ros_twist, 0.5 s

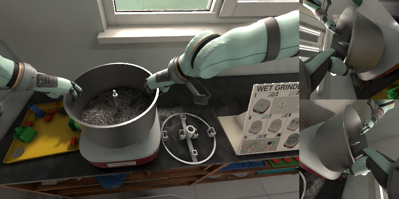R 448 -56 253, 34 -6 -94, 16 99 0, 0, tips 13 34 104, 18 43 104, 4 47 105. L 447 207 254, 33 6 -94, -18 98 0, 0, tips 13 -33 104, 18 -43 105, 4 -46 105. Base. Camera 161 -6 559, 65 -7 -76, -8 -100 1

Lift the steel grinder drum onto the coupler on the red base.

right_twist: {linear: {x: -0.001, y: 0.000, z: -0.010}, angular: {x: 0.00, y: 0.00, z: 0.00}}
right_gripper: {position: 0.000}
right_thumb: {thumb_x: 0.000, thumb_y: 0.000, thumb_z: 0.000}
right_index: {index_x: 0.000, index_y: 0.000, index_z: 0.000}
right_middle: {middle_x: 0.000, middle_y: 0.000, middle_z: 0.000}
left_twist: {linear: {x: 0.000, y: 0.001, z: -0.009}, angular: {x: 0.00, y: 0.00, z: 0.00}}
left_gripper: {position: 0.000}
left_thumb: {thumb_x: 0.000, thumb_y: 0.000, thumb_z: 0.000}
left_index: {index_x: 0.000, index_y: 0.000, index_z: 0.000}
left_middle: {middle_x: 0.000, middle_y: 0.000, middle_z: 0.000}
cmd_vel: {linear: {x: 0.000, y: 0.000}, angular: {z: 0.000}}
